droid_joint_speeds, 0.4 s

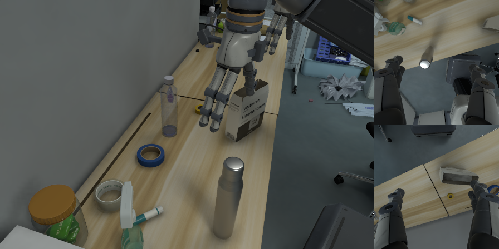R joints -19 112 192 0 -112 -71, 588 17 304, 0 0 -100, 0 100 0, 126, tips 0 -75 146, 12 74 147, -12 74 147. L joints 32 115 162 0 -115 58, 496 452 327, 0 0 -100, 0 -100 0, 126, tips 0 75 145, 12 -74 147, -12 -74 147. Torso joints 462. Camera 278 877 628, 48 -64 -60, -78 -62 3

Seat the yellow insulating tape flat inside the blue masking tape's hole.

[0.00, 0.00, 0.000, 0.00, 0.00, 0.00, 0.00, 0.000, 0.000, 0.000, 0.000, 0.000, 0.000, 0.000, 0.000, 0.000, -0.17, -0.07, -0.005, 0.04, 0.11, 0.13, 0.21, 0.000, -0.037, 0.001, 0.000, 0.045, 0.001, 0.000, 0.045, 0.001, 0.000]
